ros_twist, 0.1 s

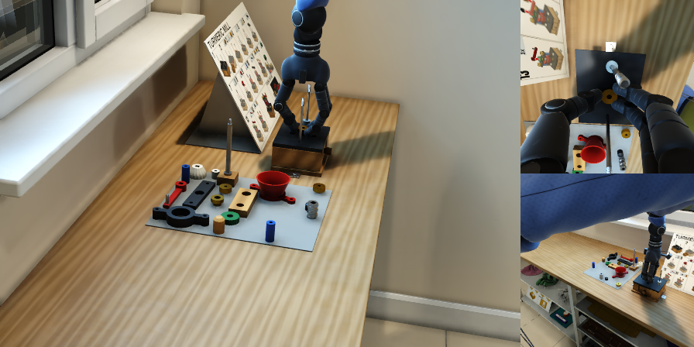R 766 -278 92, -1 -2 -100, -99 -15 2, 15, tips 0 -19 176, 15 18 177, -15 18 178. Base. Camera 261 1483 814, 29 -86 -42, -94 -35 6

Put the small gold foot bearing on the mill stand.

twist: {linear: {x: 0.000, y: 0.000, z: 0.000}, angular: {x: 0.00, y: 0.00, z: 0.00}}
gripper: {position: 0.013}
thumb: {thumb_x: 0.000, thumb_y: -0.040, thumb_z: 0.010}
index: {index_x: 0.000, index_y: 0.031, index_z: 0.010}
middle: {middle_x: 0.000, middle_y: 0.030, middle_z: 0.010}
cmd_vel: {linear: {x: 0.000, y: 0.000}, angular: {z: 0.00}}
